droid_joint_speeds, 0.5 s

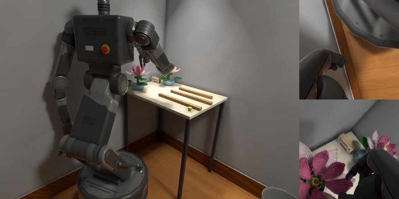R joints 47 12 -53 108 14 -105 59, 466 -26 966, 0 0 -100, 100 -8 0, 15, tips 15 25 124, 15 65 125, 7 45 63, -10 43 56, -22 42 50. L joints -24 13 -29 32 -13 -13 43, -154 289 415, -67 10 -73, -74 -3 67, 96, tips 15 12 123, 21 -106 124, 4 -106 125, -13 -107 122, -28 -104 102. Torso joints 353. Base. Camera -910 -615 1256, 87 33 -36, 37 -93 3

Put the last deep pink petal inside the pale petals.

[-0.04, 0.01, -0.01, -0.01, -0.04, 0.04, 0.03, 0.99, 0.000, 0.000, 0.000, 0.000, 0.000, 0.000, 0.000, 0.000, 0.000, 0.000, 0.000, 0.000, 0.000, 0.000, 0.000, 0.00, 0.00, 0.00, 0.00, 0.00, 0.00, 0.00, 0.00, 0.000, 0.000, 0.000, 0.000, 0.000, 0.000, 0.000, 0.000, 0.000, 0.000, 0.000, 0.000, 0.000, 0.000, 0.000, 0.000, 0.000, 0.000, 0.000]
